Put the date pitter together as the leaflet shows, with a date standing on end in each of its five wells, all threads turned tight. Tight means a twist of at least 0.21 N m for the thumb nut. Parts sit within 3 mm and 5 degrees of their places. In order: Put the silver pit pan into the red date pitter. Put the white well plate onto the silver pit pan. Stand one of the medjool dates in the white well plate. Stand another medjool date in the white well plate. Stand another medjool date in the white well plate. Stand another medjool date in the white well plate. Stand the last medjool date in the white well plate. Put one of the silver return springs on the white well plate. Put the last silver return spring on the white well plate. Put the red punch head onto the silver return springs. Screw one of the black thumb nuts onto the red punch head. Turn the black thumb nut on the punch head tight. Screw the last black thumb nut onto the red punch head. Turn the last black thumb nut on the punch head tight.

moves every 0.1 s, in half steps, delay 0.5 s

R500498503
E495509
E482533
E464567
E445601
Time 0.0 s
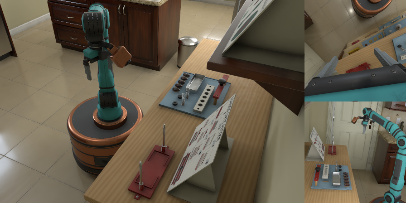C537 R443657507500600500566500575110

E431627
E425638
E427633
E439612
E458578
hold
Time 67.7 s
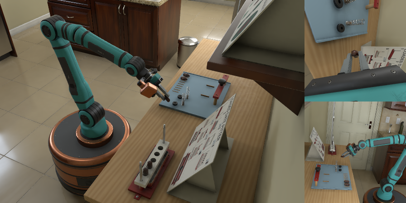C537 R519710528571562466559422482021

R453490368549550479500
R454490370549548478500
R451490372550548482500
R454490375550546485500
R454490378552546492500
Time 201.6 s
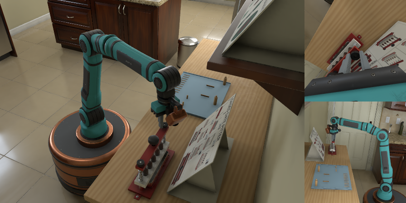C537 R515693461500600500595500533026

R498498501500636500500
R498498501500634500500
R499498502500634500500
R499498502500634500500
R498498501500634500500
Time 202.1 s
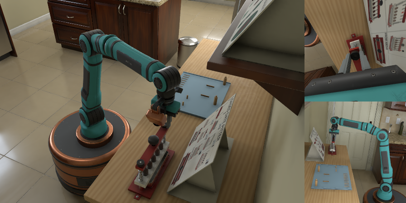C537 R515693461500600500575500434026

R498498502500634500500
R498498502500602500500
R499498503500556500510
R499498503500518500509
hold
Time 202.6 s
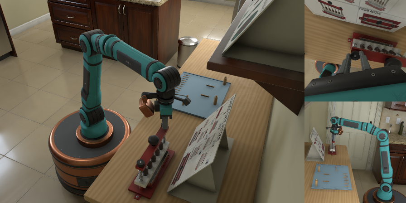C537 R515693461500600500481500402026

hold
hold
hold
R498498501500498500500
R498498501500466500500
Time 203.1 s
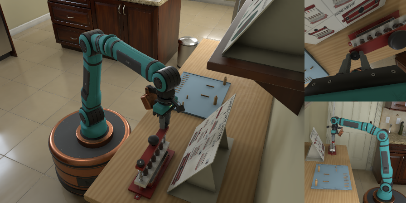C537 R515693461500600500439500421032

R498498501500422500500
R499496503500384500500
R499496503500370500500
R499498502500368500500
R498498502498368500500
R498498502498368500500
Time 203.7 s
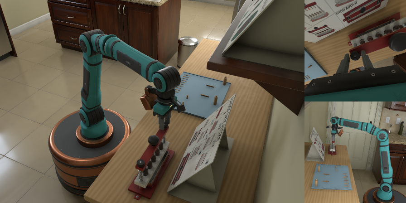C537 R515693461500600500455500411035

R499496502498368499500
R499498502500368500500
R500498503500368500500
R499498503500368500500
R499496503500368500500
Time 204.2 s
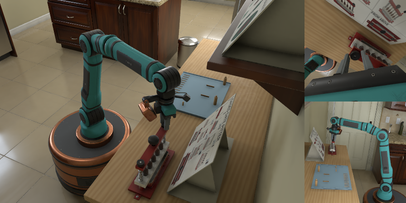C537 R515693461500600500553500415035

R498496502500368500500
R498498502500368500500
R498498502500368498500
R499498502501368498500
R499496502501368498500
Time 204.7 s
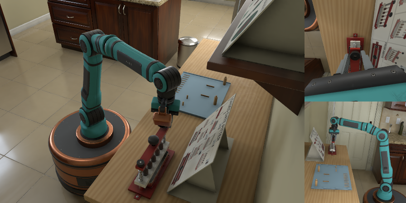C537 R515693461500600500600500501035

R500498503500368500500
R499498503500368500500
R499498503500368500500
R498496502500368500500
R498496502500368500500
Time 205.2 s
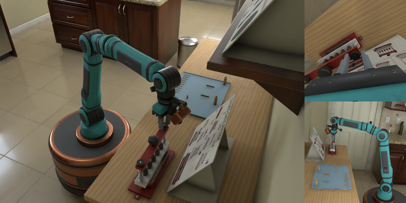C537 R515693461500600500551500586035

R499498502500368500500
R499498502500368500500
R499498502500368500500
R498496501500368500500
R498496501500366500500
